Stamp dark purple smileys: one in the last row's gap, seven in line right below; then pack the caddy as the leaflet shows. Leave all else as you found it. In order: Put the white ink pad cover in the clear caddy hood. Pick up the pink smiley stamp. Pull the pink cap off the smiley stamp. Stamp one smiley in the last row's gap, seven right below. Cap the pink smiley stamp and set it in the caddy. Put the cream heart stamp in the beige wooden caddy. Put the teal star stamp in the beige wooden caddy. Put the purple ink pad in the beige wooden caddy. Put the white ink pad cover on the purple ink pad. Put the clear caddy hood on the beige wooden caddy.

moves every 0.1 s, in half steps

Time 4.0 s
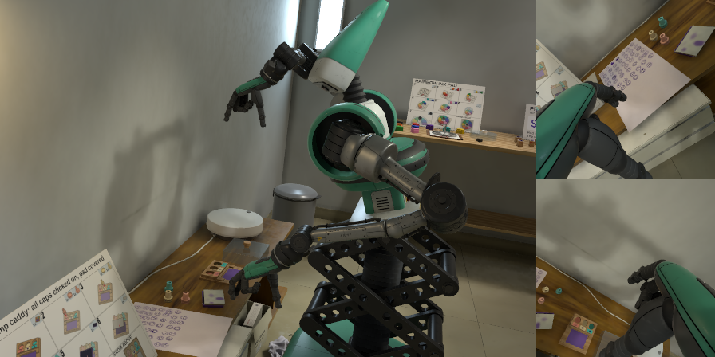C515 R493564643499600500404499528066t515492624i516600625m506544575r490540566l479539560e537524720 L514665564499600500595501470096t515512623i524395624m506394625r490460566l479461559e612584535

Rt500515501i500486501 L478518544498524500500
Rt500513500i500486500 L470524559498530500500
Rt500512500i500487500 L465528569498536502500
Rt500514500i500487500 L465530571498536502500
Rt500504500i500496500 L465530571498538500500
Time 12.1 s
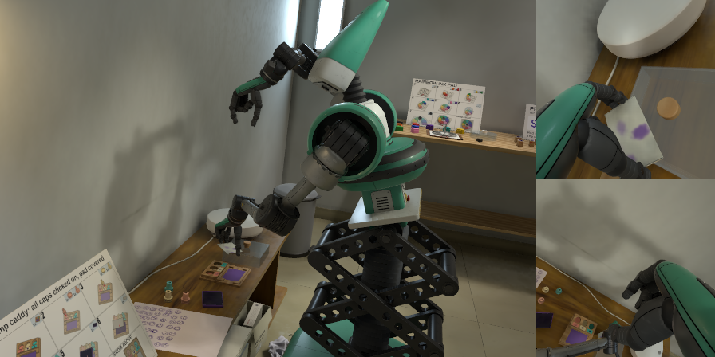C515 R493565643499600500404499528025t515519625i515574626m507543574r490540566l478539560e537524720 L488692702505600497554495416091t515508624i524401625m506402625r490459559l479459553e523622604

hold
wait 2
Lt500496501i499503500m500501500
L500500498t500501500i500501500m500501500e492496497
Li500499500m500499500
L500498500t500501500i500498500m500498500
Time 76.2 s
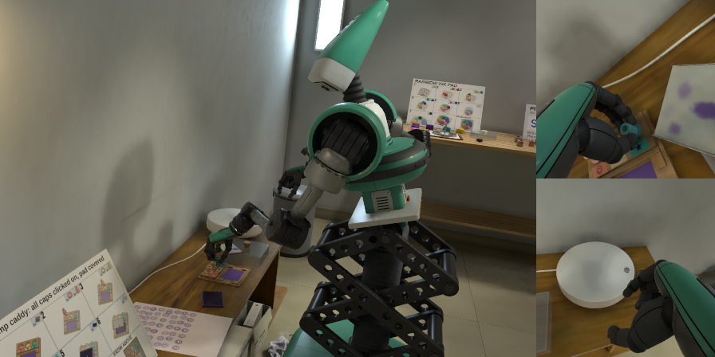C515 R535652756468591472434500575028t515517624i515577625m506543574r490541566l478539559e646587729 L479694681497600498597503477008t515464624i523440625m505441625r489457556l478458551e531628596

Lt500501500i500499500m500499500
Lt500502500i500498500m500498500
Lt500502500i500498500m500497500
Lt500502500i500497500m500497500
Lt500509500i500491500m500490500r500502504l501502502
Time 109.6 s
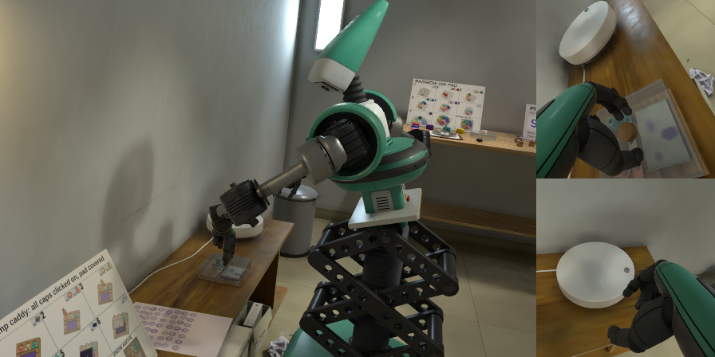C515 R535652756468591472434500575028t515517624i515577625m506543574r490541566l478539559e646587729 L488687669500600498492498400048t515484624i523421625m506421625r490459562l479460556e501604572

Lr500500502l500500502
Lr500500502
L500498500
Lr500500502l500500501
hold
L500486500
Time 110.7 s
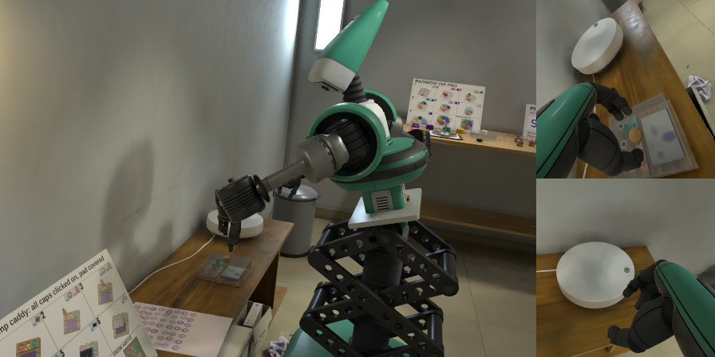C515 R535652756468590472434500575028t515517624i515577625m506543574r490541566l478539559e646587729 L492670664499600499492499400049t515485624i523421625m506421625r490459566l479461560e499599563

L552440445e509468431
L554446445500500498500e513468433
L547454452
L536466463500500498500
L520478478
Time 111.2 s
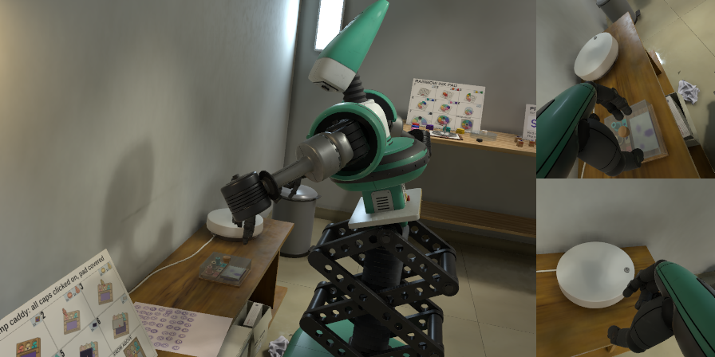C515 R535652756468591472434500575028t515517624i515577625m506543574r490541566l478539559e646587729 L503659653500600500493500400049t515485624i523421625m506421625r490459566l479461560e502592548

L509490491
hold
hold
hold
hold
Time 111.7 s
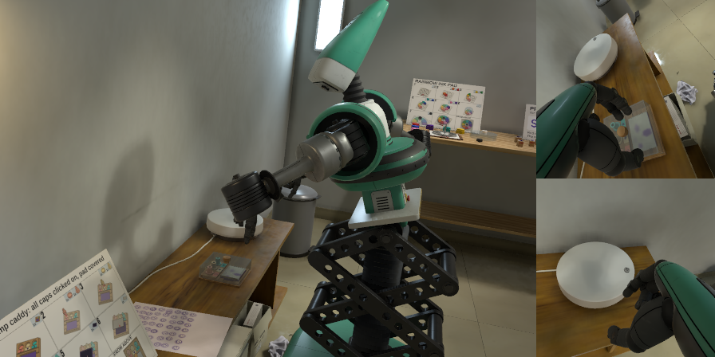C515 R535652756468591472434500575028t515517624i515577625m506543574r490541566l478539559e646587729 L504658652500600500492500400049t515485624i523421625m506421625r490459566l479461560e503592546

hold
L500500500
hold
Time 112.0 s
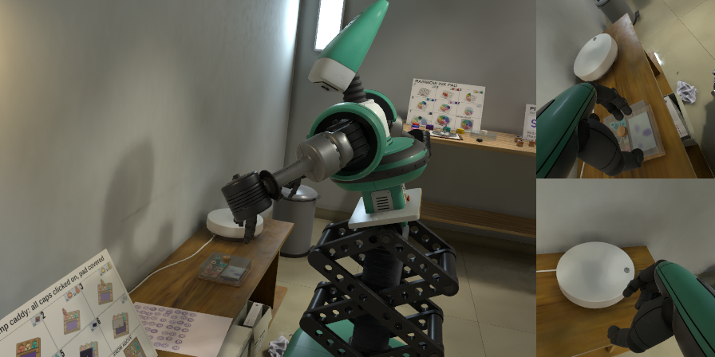C515 R535652756468591472434500575028t515517624i515577625m506543574r490541566l478539559e646587729 L504658652500600500492500400049t515485624i523421625m506421625r490459566l479461560e503592546

hold
hold
hold
hold
hold
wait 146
done
